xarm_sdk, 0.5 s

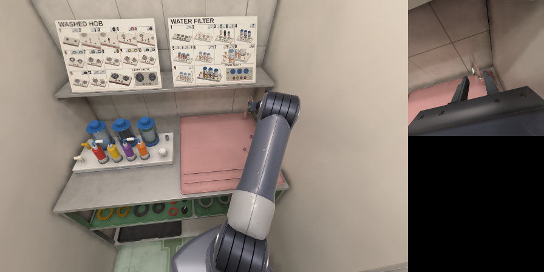R 643 -500 185, 83 -29 -47, -33 -95 0, 34. Base. Camera 15 117 738, 64 -30 -70, -43 -90 0
arm.set_servo_cartesian([643.1, -500.1, 184.8, -179.8, -61.9, -19.3])
arm.set_gripper_position(265)
base.move(0.0, 0.0, 0.0)

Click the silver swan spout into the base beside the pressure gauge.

arm.set_servo_cartesian([652.7, -504.2, 179.3, -179.8, -62.1, -19.4])
base.move(-0.1, -0.2, 0.0)
